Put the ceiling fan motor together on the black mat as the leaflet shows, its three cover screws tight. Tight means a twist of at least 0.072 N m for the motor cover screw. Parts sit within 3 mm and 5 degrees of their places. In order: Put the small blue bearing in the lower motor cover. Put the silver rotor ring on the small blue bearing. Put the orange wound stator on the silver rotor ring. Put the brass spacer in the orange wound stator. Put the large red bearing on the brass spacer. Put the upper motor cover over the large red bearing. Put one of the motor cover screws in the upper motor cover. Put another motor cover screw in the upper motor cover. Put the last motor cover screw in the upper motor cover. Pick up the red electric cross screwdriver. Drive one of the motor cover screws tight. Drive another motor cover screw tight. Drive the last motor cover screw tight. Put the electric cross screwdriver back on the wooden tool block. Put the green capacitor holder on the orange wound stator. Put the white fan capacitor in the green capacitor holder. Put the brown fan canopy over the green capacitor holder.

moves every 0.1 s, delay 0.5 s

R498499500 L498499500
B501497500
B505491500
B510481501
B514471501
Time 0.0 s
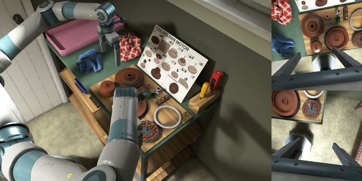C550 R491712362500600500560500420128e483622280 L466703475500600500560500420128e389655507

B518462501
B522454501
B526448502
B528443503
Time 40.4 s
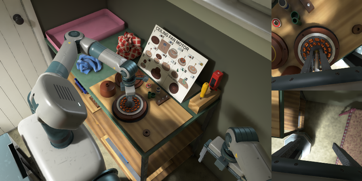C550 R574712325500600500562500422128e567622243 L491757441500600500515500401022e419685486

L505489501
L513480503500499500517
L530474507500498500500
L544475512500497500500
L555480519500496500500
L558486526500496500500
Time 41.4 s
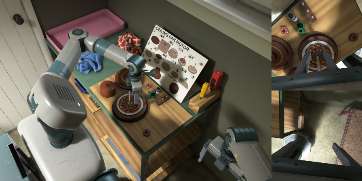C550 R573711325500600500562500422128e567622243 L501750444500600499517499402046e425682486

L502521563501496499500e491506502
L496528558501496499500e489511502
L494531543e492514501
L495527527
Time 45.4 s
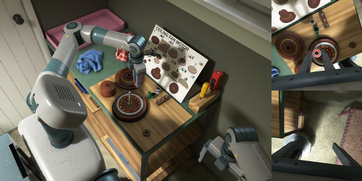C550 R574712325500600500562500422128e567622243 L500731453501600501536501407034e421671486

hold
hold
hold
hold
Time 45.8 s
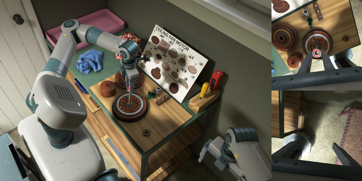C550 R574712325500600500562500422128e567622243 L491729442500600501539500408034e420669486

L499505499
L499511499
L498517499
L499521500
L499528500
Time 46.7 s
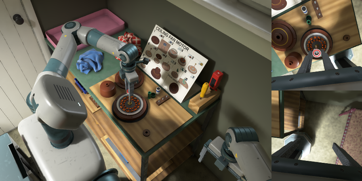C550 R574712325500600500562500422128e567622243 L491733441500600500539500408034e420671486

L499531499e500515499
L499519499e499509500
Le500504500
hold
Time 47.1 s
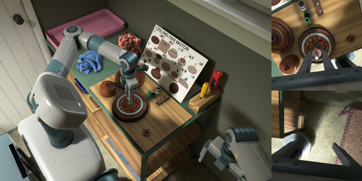C550 R574712325500600500562500422128e567622243 L491745441499600500539500408034e419678486

hold
hold
L499499500500500500510
L499499500500500500508
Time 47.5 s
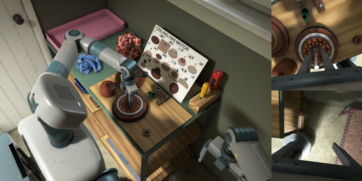C550 R574712325500600500562500422128e567622243 L491755441500600500539500408034e419683486

hold
hold
hold
hold
L505491504
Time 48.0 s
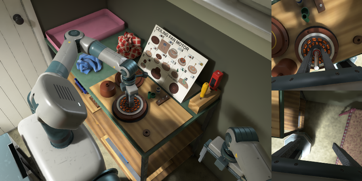C550 R574712325500600500562500422128e567622243 L491755441500600500539500408044e419684486

L512483510
L526479521
L538483531500500500518
L546488541
L546493548
L539497554
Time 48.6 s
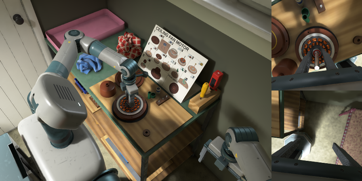C550 R574712325500600500562500422128e567622243 L492754442500600500539500408042e419683486

L529500559e513497498
L510503563
L491506563
L471508559
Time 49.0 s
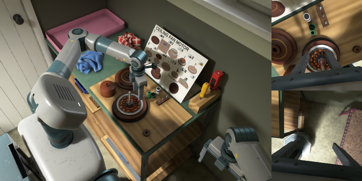C550 R574712325500600500562500422128e567622243 L504749452499600500539500408060e425681486

L457509554
L450509548
L448510542
L455510532
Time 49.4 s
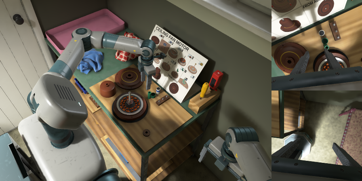C550 R574712325500600500562500422128e567622243 L513749472499600499539500408060e430680485

L465510523
L480507512
L490503506
L497500501
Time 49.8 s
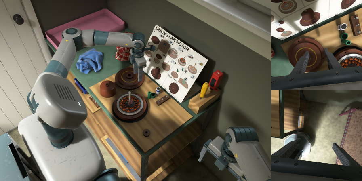C550 R573711325500600500562500422128e567622243 L500752490500600500539500408060e417681486

hold
hold
hold
hold
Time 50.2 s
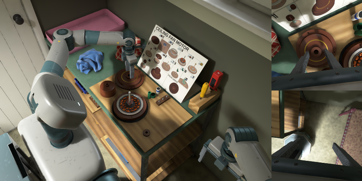C550 R573711325500600500562500422128e567622243 L489756498500600500539500408060e405682486

L499504499
L499509499
L499513499
L499512499
L499508500
hold
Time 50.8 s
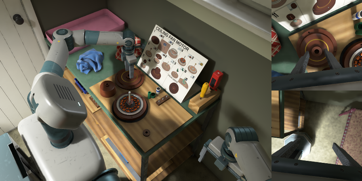C550 R573712325500600500562500422128e567622243 L489756498500600500539500408060e405682486

hold
hold
L499499499500500500475
hold
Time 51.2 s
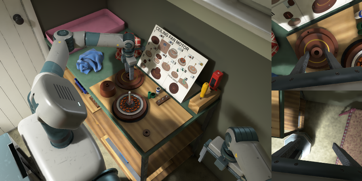C550 R574712325500600500562500422128e567622243 L489760498500600500539500408060e405684486

hold
hold
hold
hold
L500486498
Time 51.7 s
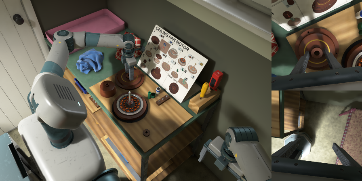C550 R573712325500600500562500422128e567622243 L489760498500600500539500408059e405684486

L500471497e501486501
L501452493
L500439487
L501435477
L501436468
L502443458
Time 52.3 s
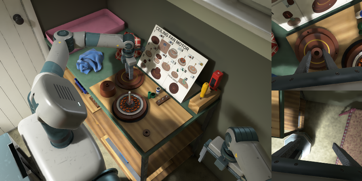C550 R574712325500600500562500422128e567622243 L489760498500600500539500408044e405684486

L502450450
L502460443
L502468438e513484500
L502477433e517486500
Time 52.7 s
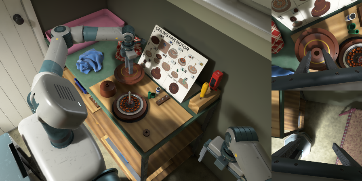C550 R573711325500600500562500422128e567622243 L489743494500600500540500408044e404677487

L503484431e521487500
L503492431
L503498434
L502503445
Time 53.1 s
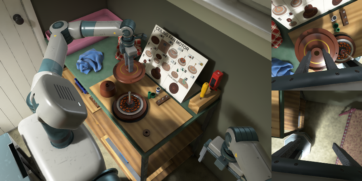C550 R574712325500600500562500422128e567622243 L490726480500600501540501408044e405671486

L501506458
L500505475
L499503487
hold
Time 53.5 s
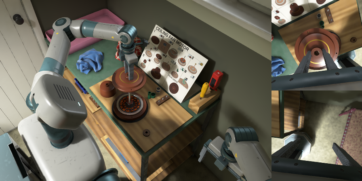C550 R573712325500600500562500422128e567622243 L490721457500600501540501408044e412666486

hold
hold
hold
hold
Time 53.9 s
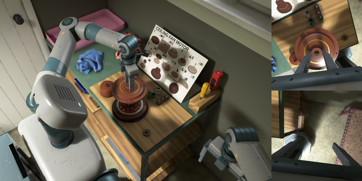C550 R574712325500600500562500422128e567622243 L491723442500600500539501408044e419666486

L499508499
L499520499
L499535499e500517501
L499544499
L499549500
L499549499
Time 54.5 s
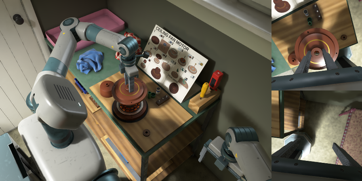C550 R574712325500600500562500422128e567622243 L491723441500600500539500408044e420666486

L499540499
L498530499
L499519499
L499513500
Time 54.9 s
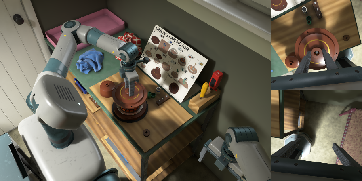C550 R574712325500600500562500422128e567622243 L491733441500600500539500408044e420671486

L499510499
L499509500
L499506499
hold
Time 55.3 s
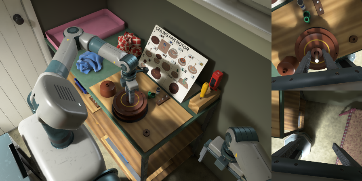C550 R574712325500600500562500422128e567622243 L491748441500600500539500408044e419680486

hold
L499500499500500500512
L499499499
hold
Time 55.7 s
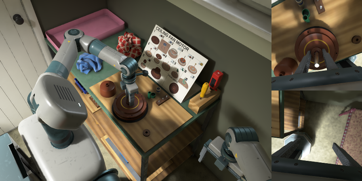C550 R574712325500600500562500422128e567622243 L491753441500600500539500408044e419682486

L499498500
hold
hold
hold
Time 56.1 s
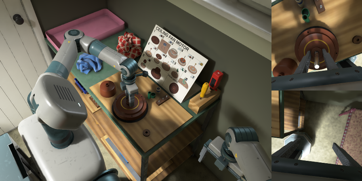C550 R574712325500600500562500422128e567622243 L491754441500600500539500408057e419683486

hold
hold
L499487499
L499472499e501482501
L500454500
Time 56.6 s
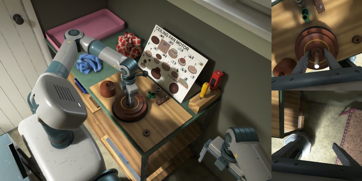C550 R574712325500600500562500422128e567622243 L491754441500600500539500408056e419683486

L501443500500501500500
L508444501500504500500
L518452503500508500464
L533472506500512500500
L546491508500516500500
L554511509500517500500e545505493
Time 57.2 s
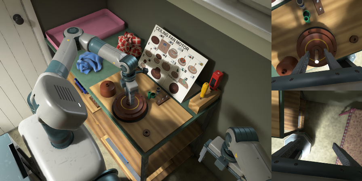C550 R574712325500600500562500422128e567622243 L491747441500600500539500408056e419678486

L557524510500517500500
L555534510500517500500
L552541510501517499500
L547547509501516499500
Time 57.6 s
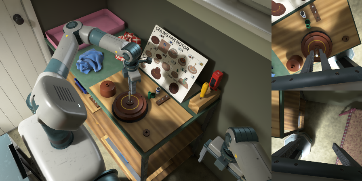C550 R573711325500600500562500422128e567622243 L496730442500600500532500405020e424670486

L541549507501514498500
L529545505501511498500
L518536504501508498500
L508522502
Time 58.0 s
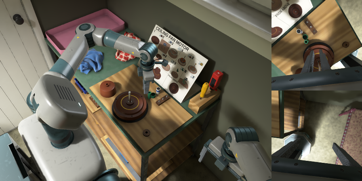C550 R574712325500600500562500422128e567622243 L515736445499600499513499401020e439673483

hold
hold
hold
L499500500
